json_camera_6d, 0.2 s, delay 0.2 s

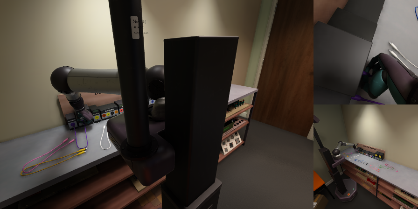R -507 135 989, -49 81 33, 79 24 57, 0, tips 17 36 105, 19 56 108, 7 46 62, -10 43 56, -22 42 50. Base. Camera 515, -3 -92 -38
{"arm": {"position": [-0.507, 0.135, 0.989], "rotation": [-0.383, -0.533, 0.755, 0.786, 0.241, 0.569], "gripper": 0.000, "thumb": [0.017, 0.036, 0.105], "index": [0.019, 0.056, 0.108], "middle": [0.007, 0.046, 0.062], "ring": [-0.010, 0.043, 0.056], "little": [-0.022, 0.042, 0.050]}, "base": [0.000, 0.000, 0.000]}

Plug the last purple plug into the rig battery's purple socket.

{"arm": {"position": [-0.515, 0.130, 0.998], "rotation": [-0.345, -0.525, 0.778, 0.808, 0.256, 0.530], "gripper": 0.000, "thumb": [0.023, 0.063, 0.086], "index": [0.025, 0.031, 0.087], "middle": [0.007, 0.046, 0.061], "ring": [-0.010, 0.043, 0.055], "little": [-0.022, 0.042, 0.050]}, "base": [0.000, 0.000, 0.000]}
